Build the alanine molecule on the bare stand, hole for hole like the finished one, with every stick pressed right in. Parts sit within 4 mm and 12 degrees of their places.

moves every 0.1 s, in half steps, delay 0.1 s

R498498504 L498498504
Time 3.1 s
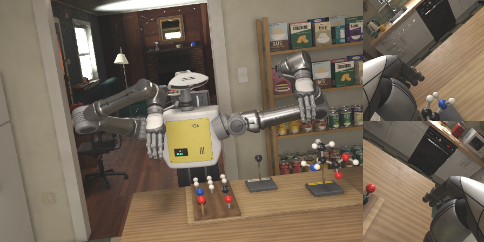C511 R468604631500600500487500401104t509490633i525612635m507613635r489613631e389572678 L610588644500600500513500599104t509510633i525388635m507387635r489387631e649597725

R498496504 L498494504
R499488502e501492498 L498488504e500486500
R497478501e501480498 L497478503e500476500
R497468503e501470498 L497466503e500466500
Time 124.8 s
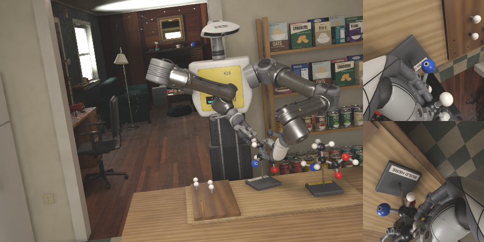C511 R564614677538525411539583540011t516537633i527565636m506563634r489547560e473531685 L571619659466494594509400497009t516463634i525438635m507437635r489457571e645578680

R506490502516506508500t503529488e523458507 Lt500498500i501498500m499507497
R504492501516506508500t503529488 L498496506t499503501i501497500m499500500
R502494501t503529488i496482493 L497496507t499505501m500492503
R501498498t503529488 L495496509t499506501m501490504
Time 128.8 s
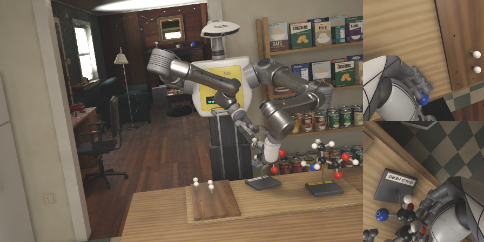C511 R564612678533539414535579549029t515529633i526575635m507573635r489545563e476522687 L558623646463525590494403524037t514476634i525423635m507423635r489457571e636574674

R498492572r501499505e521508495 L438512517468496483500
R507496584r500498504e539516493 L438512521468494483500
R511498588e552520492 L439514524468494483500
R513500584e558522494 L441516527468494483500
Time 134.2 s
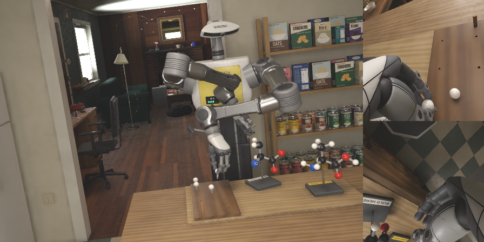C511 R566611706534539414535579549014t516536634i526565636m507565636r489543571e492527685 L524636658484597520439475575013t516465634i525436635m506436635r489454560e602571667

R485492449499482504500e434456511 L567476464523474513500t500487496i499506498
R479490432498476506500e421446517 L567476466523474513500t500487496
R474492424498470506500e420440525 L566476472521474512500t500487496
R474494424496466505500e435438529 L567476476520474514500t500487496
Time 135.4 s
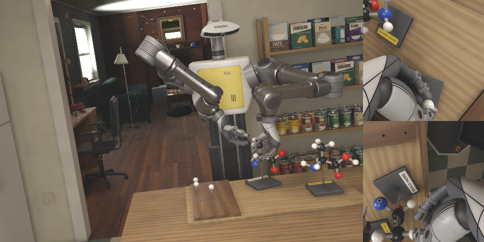C511 R557613677581527448500589546014t516536634i526565636m507565636r489543571e466508694 L564622647437568537429430509013t516465634i526436635m507436635r489453560e650566680

R495516485478472490500e460550491 L556480517522474515500t500487496
R495514485476474489500 L552482520522474515500t500487496
R496514481473476487500 L547484522524474516500t500487496
R496512481470478489500 L542486525524474516500t500487496
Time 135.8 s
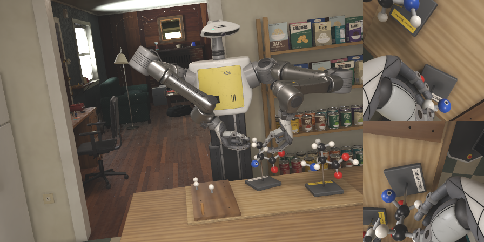C511 R557616674592513463500595531014t516536634i526565636m507565636r489543571e458518692 L576617650423554533438423484013t516465634i526436635m507436635r489453560e663564689

R496512481468482490500 L537486527522474515500t500487496m499508496
R498512484467486492500e456574503 L532486527522476515500t500487496
R498510484468488494500e462570505 L527488530522476515500t500487496
R499508485471490497500e466562506 L525490529522474515500t500487496
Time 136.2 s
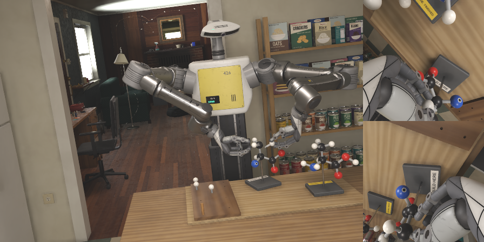C511 R557619670597499474503600508014t516536634i526565636m507565636r489543571e448532692 L583614655412540525453421461013t516465634i526436635m507436635r489453560e673562698

R498504489475494497500e476548506 L523490530522476515500t500487496
R498502493482496497500e488532504 L518490526518480513500t500487496
R500500500 L513494522514484509500t500487496
L507494515510490506500t500487496
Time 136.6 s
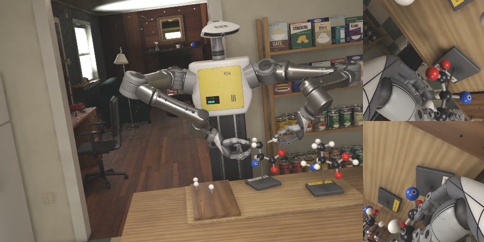C511 R557620668598494479505600493014t516536634i526565636m507565636r489543571e442542693 L587612660405528514469424443013t516465634i526436635m507436635r489453560e680561706

L503496510t500487496
L499498504502498501500t499487496
Lt499487496
Lt499487496
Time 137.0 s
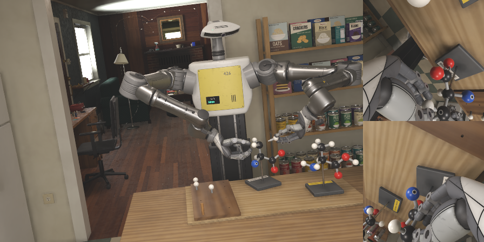C511 R557620667598494479505600493014t516536634i526565636m507565636r489543571e442543694 L588612661404526512473426439013t516465634i526436635m507436635r489453560e682560709

Lt499487496
Lt499487496
L499498504t499487496
L498498506t499487496
Lt499487496
Lt499487496
Lt499487496
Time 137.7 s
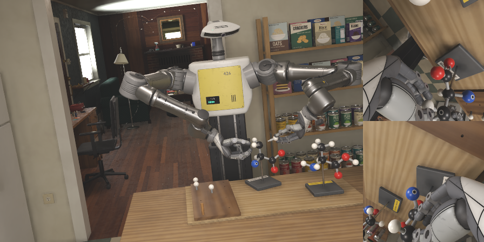C511 R557620668598494479505600493014t516536634i526565636m507565636r489543571e442543694 L588612662404526512473426439013t516465634i526436635m507436635r489453560e682560709

Lt499487496
R502498501 L495498502t499486495m500508496
R509496499 L489500502500502496500t499485495
R515494499 L482500502498504493500t499485495
R519494496 L480500503498504493500t499485495
R516494498 L481500504500502494500t499485495m499509496
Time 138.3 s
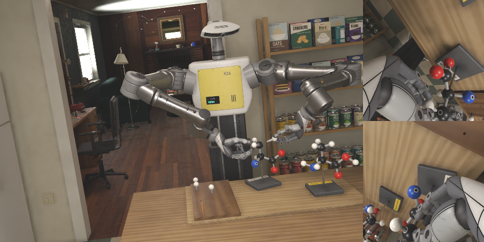C511 R559619667598494479505600493014t516536634i526565636m507565636r489543571e444543693 L586612662405528513470426439013t516465634i526436635m507436635r489453560e681560707

R511496498 L484500502500502494500t499486495
R508496501 L488500504t499486496
L490502505t499486496
R501498503 L490502505t499486496
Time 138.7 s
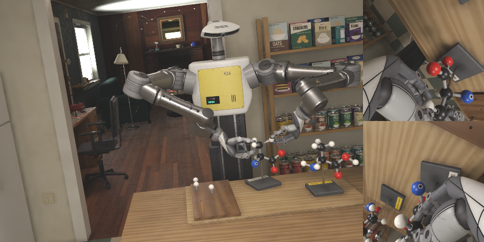C511 R562619666598494479505600493014t516536634i526565636m507565636r489543571e447542691 L583613662406532515466428440012t516465634i526436635m506436635r489453560e679561705

R501498503 L492500505t499485495
R504496501 L492500503t498485495
R504496501 L492500503t498485495
R506496502m500499499 L492500503t498486495
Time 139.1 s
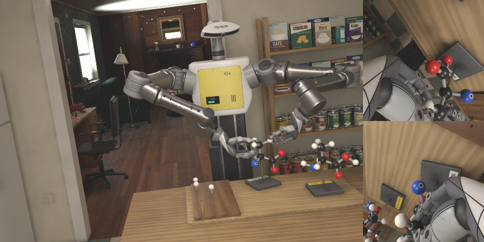C511 R563619666598494479505600493014t516536634i526565636m507566636r489543571e447542691 L582613662406532515466428440012t516465634i526436635m506436635r489453560e678562704

R506494500 L490500505t498486495
Rm500497499 L490500505t498486495
Ri499500499 Lt498485496
Rm500496499 Lt498485496m500508497
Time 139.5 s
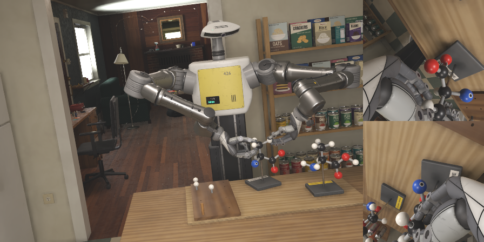C511 R563618666598494479504600493015t516535634i526565636m507568636r489543571e448542691 L581614662406532514466428440013t516465634i526436635m506437634r489453560e678562704

Rm500495499 Lt498485496
Rt500501500i500499500m500495498 Lt498485496
Rm500494498 L492502503t499477492i498510497m500512495r500501501
R506494502 L490502505499502502500t500469487i498513495m499515492
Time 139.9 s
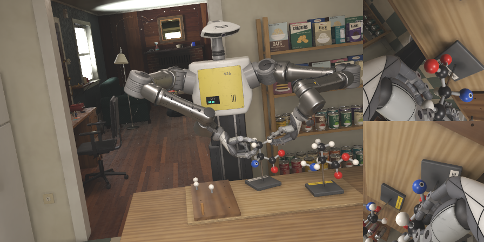C511 R563618666598494479504600493015t516535634i525566635m507568636r489543571e448542691 L581614662406532514466428440013t516465634i525436635m507437635r489453560e678562704

R506494500m500493498 L488504504501502503500t500469487
R508494501i500499500 L487504506t500469487m499516492
R511492500m500492497 L485504507t500470487i497513495r500499499
R515490499i500499500 L480504507t500470487
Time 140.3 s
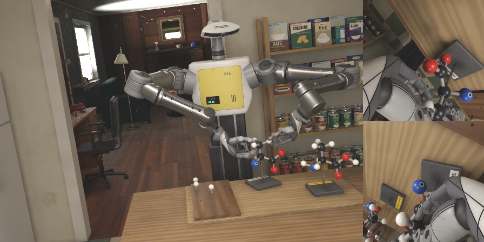C511 R563619666598495479504600493015t516535635i526565635m507568636r489543571e448542691 L581614662406531515466428440011t516464634i526437635m506437634r489454561e678563704

R518490498t500502499 L477504509t500470487
R518490498499498497500m500491497 L478504507t503469487i497514494m499515493
Rm500490497 L480504507t503469487
Rm500494498 L480504507t503469487
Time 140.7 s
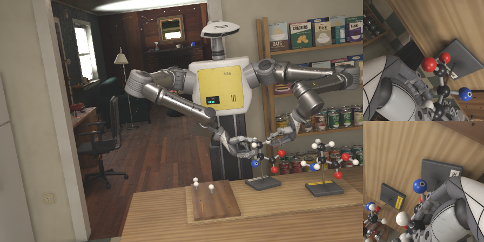C511 R564619666598495479504600494016t516535634i526565635m507568636r489543571e449542691 L580614662406531515466428440011t516464634i526437635m507437634r489453560e677563703

R513490501t501507498i499497499m500495498r500500499 L485502507t503469487
R507492503t501508498r500500497 L489500506t503469487
R499496504t501507498 L493500506t503469487
R492500505t500506499i499496499r500500497 L499498504t503469487
R490500505t500506499r500501498 L499498504t503469487
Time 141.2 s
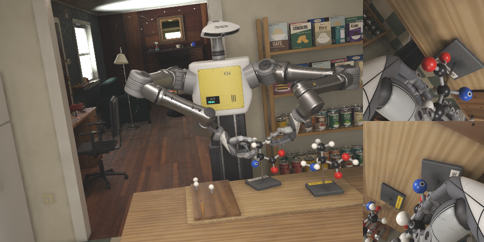C511 R563618666598494479504600493015t516536634i526566635m507568636r489543569e448542691 L580614662406531515466428440011t516464634i525437634m506437635r489453560e677563703

Rt500505499 L499498504t503469487
Rt500504499r500501499 Lt503472489i498512496m499514494
Rt500502499r500500499 Lt503474490m499513494
Rt499500500m500499500r500500498 Lt502478493i498510497m500511496
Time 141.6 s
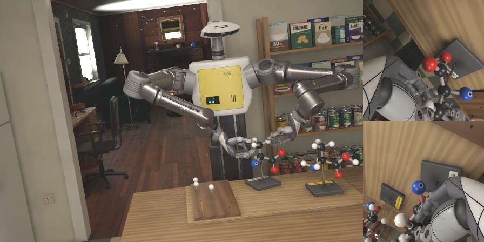C511 R562619666598494479505600493006t517541633i525562634m507564634r489544567e447542691 L580614662406531515466428440011t516464634i526437635m506437635r489453560e677563703

Ri500501500m499500500 L499498504499500502500t502477492i497511496m500511495
Rt499498501 L500500504499498504500t501483494i498508497m501508496
L500500506500496504500t501483494m500509496
Rt499495501i501503501m501501501r500499506 L502500507500496504500t501483494m500508496
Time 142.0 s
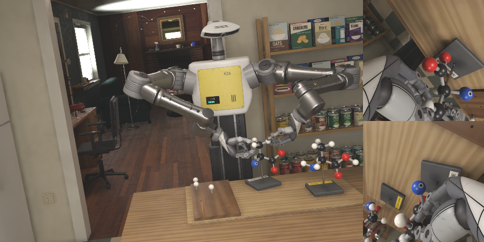C511 R562619666598494479505600493007t517540633i525562634m506564634r489544565e447542691 L580614662406530515468427440012t516464634i525436635m506437635r489453560e678563704

Rm501501501 L502500505t501484495i499507498
L500500504499500502500t501484495
Lt501485496m500507497
Lt501485496
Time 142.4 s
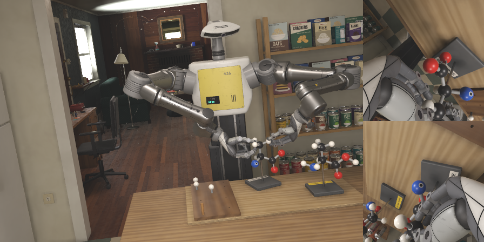C511 R562619666598494479505600493013t516536634i526565635m507565635r489543571e447542691 L581615663405527513470426439012t516465634i526437635m506437635r489453560e679563706

R494498504t499497500i500503500m500503500 Lt501490497i499504498m500505498
R485500505499502502500t499494500i500507500m500507500 Lt500498499i500501499m500501499
R473504505496504505500t498491500i500510500m500510500 Lt500500499i500499500m500499500
R464506504492506510500t499491500i500509500m500509500 Lt500501500
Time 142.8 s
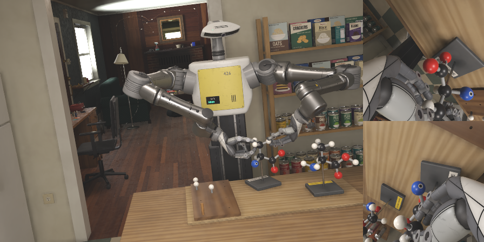C511 R561619666598494479504600493019t516533634i526568635m507568635r489543571e446542692 L581615663405527513471426439013t516465634i526436635m506436635r489453560e679563706

R459508501487510517500e473508513 Li500499500m500499500
R460506500484514524500e479506511 Lt500501500i500499500m500499500
R461506496485516528500 L501496503t500503500i500496500m500496500
R464504493486516531500 L513492501t499507500i500492501m500491500r500502504
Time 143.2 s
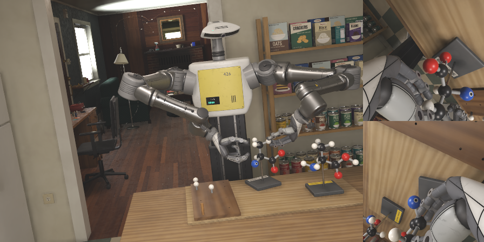C511 R553621666596504472492599485036t514525634i526577635m507577635r489543571e440544695 L581615663405527513470426439016t516467634i526435635m506435635r489453560e679564706

R468506494487514534500 L524490499t498509500i500489500m500489500r500501505
R471506493489512534500 L533484493i499490500m500491500r500501506
R471508493491512535500e542458484 L526478482499504502500r500501506
R469508492495512536500 L499468459499512502500r500501505
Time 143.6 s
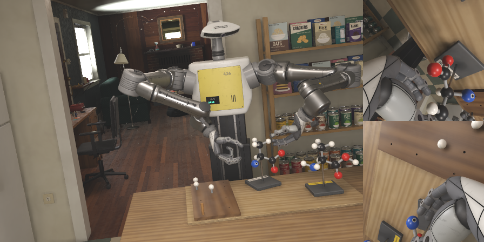C511 R546623663590523462467592478036t514524634i526577635m507577635r489543571e442539694 L585613662405527513471426439035t514475634i526424635m506424635r489454565e680561707

R469510492496510537500 L465464441499520504500r500502504
R468512490498510538500 L437476435498528506500r500501503
R469514492503508537500 L428500442498532506500
R469514492507506539500e569456488 L434534460498534506500
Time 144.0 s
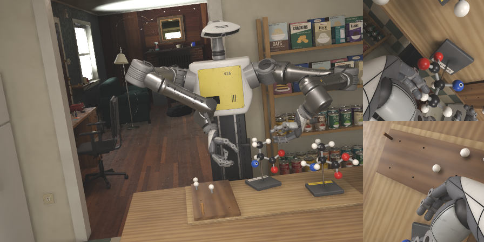C511 R539627661578544455443579478036t514524634i526577635m507577635r489543571e452530691 L581607652407524526465425444039t514477634i525422635m506422635r489456570e671565696

R471514493507506539500e566460489 L448562480498532506500
R472512494509504538500e563470492 L468582499498526506500
R473512492514504537500 L484588513498520506500
R472512489517502534500 L494576517499516504500
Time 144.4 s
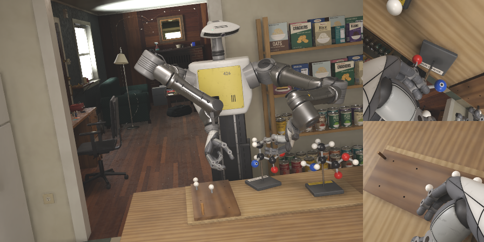C511 R531631659561565455423562484036t514524634i526577635m507577635r489543571e465522689 L571618646414520547456423454039t514477634i525422635m506422635r489456571e653574684

R473510487519500533500 L496558516497512501500
R469508486519500533500 L495542513498508499500
R469508486522500532500 L498528510
R468508483525500529500 L500514506
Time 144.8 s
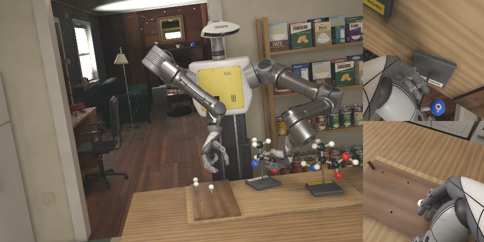C511 R525634656542584464410542492036t514524634i526577635m507577635r489543571e473520688 L570632649418519555454422458039t514477634i525422635m506422635r489456571e649582683

R470508482526498527500 L499502504500500500500
R470510482527498525500
R470512482527498523500
R472518483526498521500
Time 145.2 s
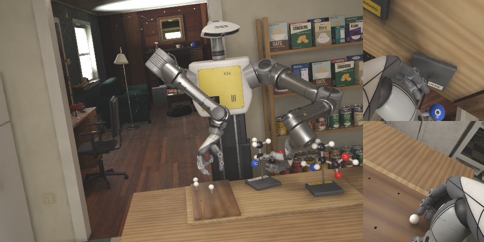C511 R518637653523596482403523498036t514524634i526577635m507577635r489543571e476524687 L570634650419519555454422459039t514477634i525422635m506422635r489456571e649583684

R475524486521498517500
R486528492515498510500 L499498504
R493526497509498505500
R497514501
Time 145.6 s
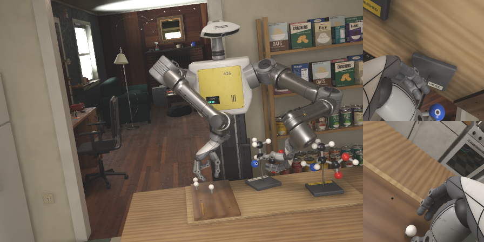C511 R513642650512599499401512499036t514524634i526577635m507577635r489543571e479532685 L570634650419519555454422459039t514477634i525422635m506422635r489456571e649583684

hold
R499498502
hold
R497504501t500502500i500498500m500498500 Lt500497500i500502500m501502500
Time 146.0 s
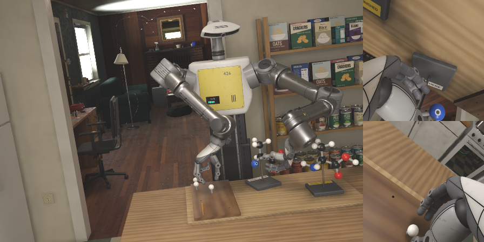C511 R513644650511599501401511499036t514524634i526577635m507577635r489543571e480534684 L570634650419519555454422459039t514477634i525422635m506422635r489456571e649583684

R499516504t501505500i500496500m500495500 Lt501495500i500505500m501505500
R498526506i500496500
R499528504i500496500m500495500 Lt500499500i500501500m500501500
R500522504t500503500i500496500m500495500 Lt500495499i500502499m499502499r500500499
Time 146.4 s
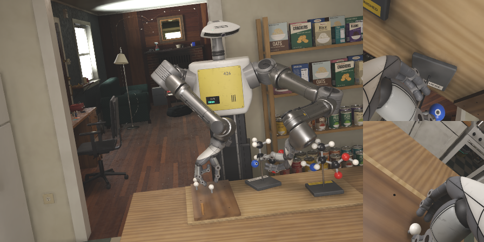C511 R513647650511599500401511499029t515528634i526574635m507573635r489543571e480536684 L570634650419519555454422459031t515473634i525425635m507426635r489456571e649583684

R500512504t500503500i500496500m500495500 Lt500499500i500502500m500501500r500501500
R499502504i500496500m500495500 Lt500498500i500502500m500502500
Rt500503500i500496500m500495500 Lt500494499i500503500m500504500r500500498
Rt500503500i500496500m500495500 Lt500500501i500501500m500500501r500499500
